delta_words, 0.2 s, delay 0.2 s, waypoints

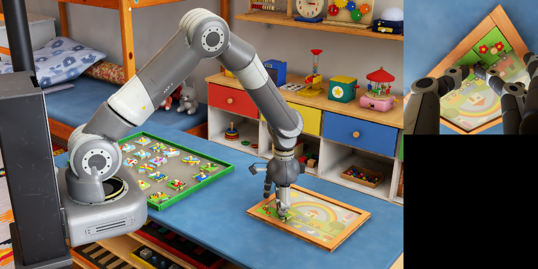R 233 802 1299, 0 100 -1, -3 1 100, 6, tips 0 -14 175, 30 96 176, 0 15 178, -30 96 176. Base. Camera 845, -1 39 92, 100 2 0

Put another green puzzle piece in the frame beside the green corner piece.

R left 1 up 2 tipaway 1 close 6t500509497i500500500m500482492r500500500 B500500500
